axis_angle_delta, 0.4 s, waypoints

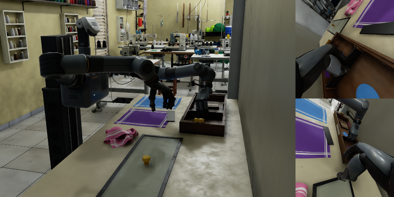R 516 -199 131, 0 -1 -100, 60 80 -1, 56, tips 17 11 123, 27 83 125, 6 83 124, -16 83 121. L 693 45 36, 18 -7 -98, 25 97 -2, 4, tips 17 -37 123, 25 -60 124, 6 -56 124, -13 -52 120. Base. Camera 793 -1398 501, -26 93 -26, 96 27 -1

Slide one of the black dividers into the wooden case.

right position: 0.0 0.0 0.0; gripper: 5.6; thumb: 0.0 0.0 0.0; index: 0.0 0.0 0.0; middle: 0.0 0.0 0.0; ring: 0.0 0.0 0.0
left position: 0.0 0.0 -0.1; gripper: 2.5; thumb: 0.0 1.0 0.0; index: 0.1 -1.0 0.1; middle: 0.0 -1.1 0.0; ring: -0.1 -1.2 0.1
base: 0.0 0.0 0.0
